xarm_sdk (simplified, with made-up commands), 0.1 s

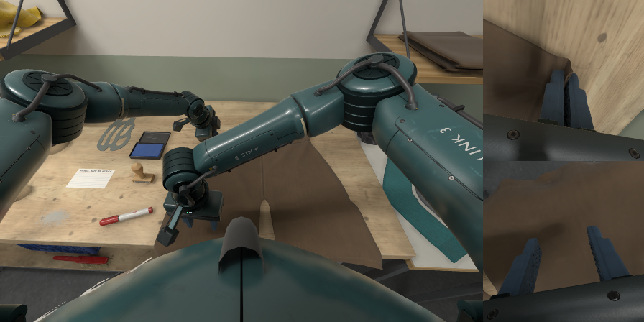R 306 96 721, 0 0 -100, 11 99 0, 50. L 660 97 689, 39 -21 -89, 91 -1 40, 3. Base. Head 0 49. Camera 107 -1 1184, 65 0 -76, 0 -100 0
right.set_servo_cartesian([306.3, 95.8, 720.6, -179.9, 0.0, 173.9])
right.set_gripper_position(388)
left.set_servo_cartesian([659.8, 96.8, 689.1, 155.7, 11.0, 84.6])
left.set_gripper_position(24)
base.move(0.0, 0.0, 0.0)
head.move(0.0, 49.2)

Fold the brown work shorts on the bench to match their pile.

right.set_servo_cartesian([306.3, 96.2, 720.5, -179.9, 0.0, 173.9])
left.set_servo_cartesian([659.8, 81.6, 689.1, 155.6, 11.0, 84.2])
left.set_gripper_position(0)
base.move(0.0, 13.2, 0.1)
